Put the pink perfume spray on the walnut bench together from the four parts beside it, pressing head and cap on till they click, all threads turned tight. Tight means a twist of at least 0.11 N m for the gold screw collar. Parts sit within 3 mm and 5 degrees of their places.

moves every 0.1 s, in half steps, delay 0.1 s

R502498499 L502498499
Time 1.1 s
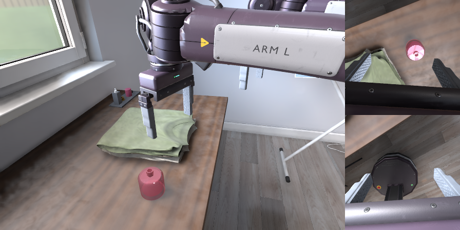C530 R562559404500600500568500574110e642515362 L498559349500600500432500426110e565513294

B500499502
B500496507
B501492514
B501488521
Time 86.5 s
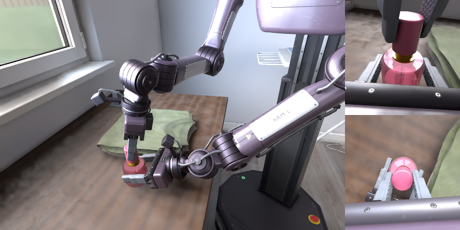C530 R468587358476597495483500598033e534547434 L465602359407525526527500596067e589534346

R502514499
R502512499
R503514501
R503510501
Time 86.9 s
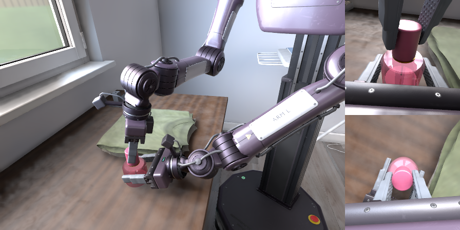C530 R468589358476597495483500599033e534547434 L465602359407525526527500596067e589534346

R503504501
R500498500
R502494499
hold
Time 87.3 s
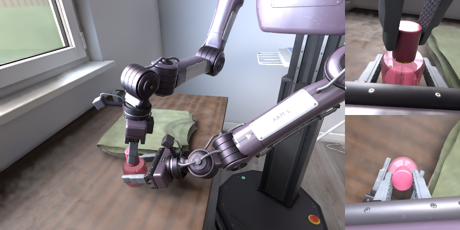C530 R468590358476597496483500599033e534547434 L465602359407526526527500596067e589534346

hold
R503492501
hold
R502494499500500500523 L504498500500500500529
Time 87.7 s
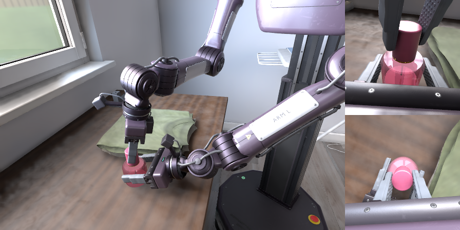C530 R468589358476597496483500599033e534547434 L465601359407525526527500596067e589534345

hold
hold
R504496500
hold
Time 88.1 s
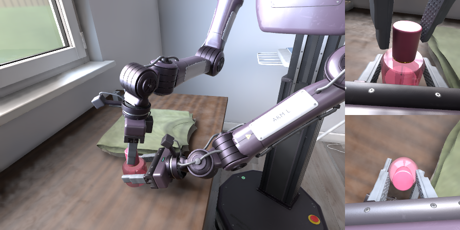C530 R468589358476597496483500599053e534547434 L465602360407526526527500596067e589534346

hold
hold
hold
R503498501 L506496500
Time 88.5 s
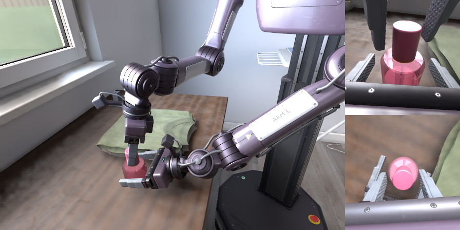C530 R468589358476597496483500599056e534547434 L465602360407526526527500596096e589534346

R505490502 L514494497
R507478501 L524494495
R513460501 L541490490
R518444501 L557482485
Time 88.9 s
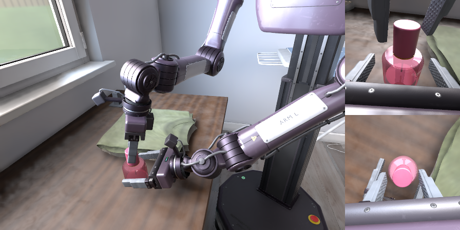C530 R469586358476597496483500599056e534547434 L468601359407526526527500596096e592535342

R519434503 L566472481
R519430503 L570460482
R519432503 L569452484
R517440504 L563448485
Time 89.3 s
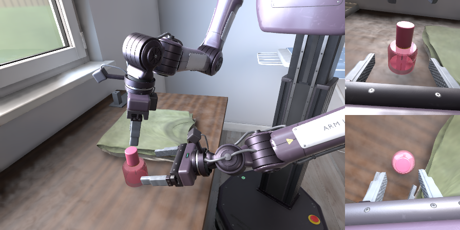C530 R473572359475597495483500598056e533546434 L482594354407526525526500596096e608535325

R512456504 L547458489
R508474503 L532472493
R503488503 L514486498
R501496502
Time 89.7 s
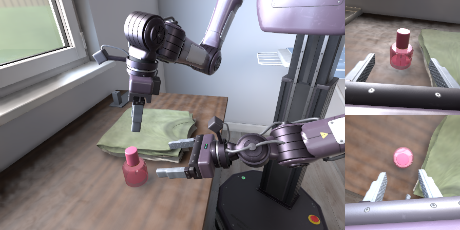C530 R475563359476597496483500599056e531545434 L492587352407526526526500596096e620532316

hold
hold
R503498501501500502500
hold
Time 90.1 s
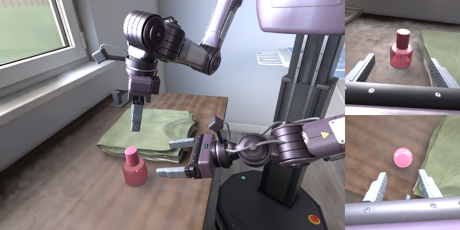C530 R475563359476597496483500599056e531545434 L492587352407526526527500596096e620531315

hold
L501500502
hold
L501498502
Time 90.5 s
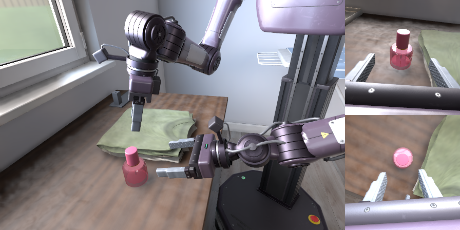C530 R475563359475597496483500599056e531545434 L491587352407526526527500596096e620532315

hold
hold
hold
hold
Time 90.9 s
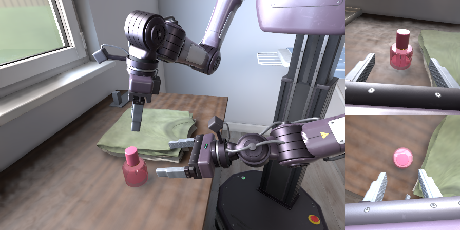C530 R475563359475597496483500599056e531545434 L491587352407526526527500596096e620532315

hold
hold
hold
hold
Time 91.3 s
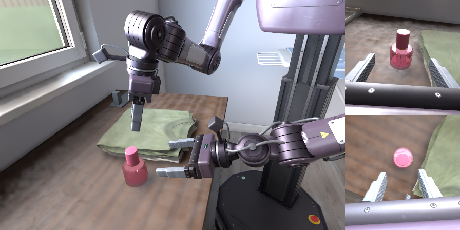C530 R475563359475597496483500599056e531545434 L491587352407526526527500596096e620532315

done
